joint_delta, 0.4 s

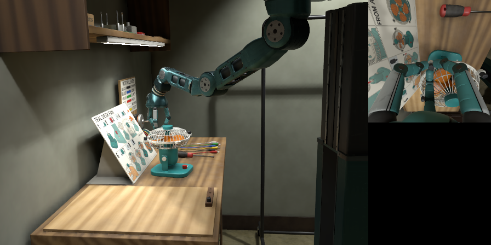R joints 49 55 47 8 -63 168, 507 -467 173, 0 0 -100, -79 61 0, 12, tips 0 -11 150, 15 9 152, -12 7 151. Torso joints 772. Base. Camera 383 1102 495, 1 -98 -19, -100 0 -3

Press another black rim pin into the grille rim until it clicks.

R499501529497472504501t500497500i499499500m499501501 B500500500
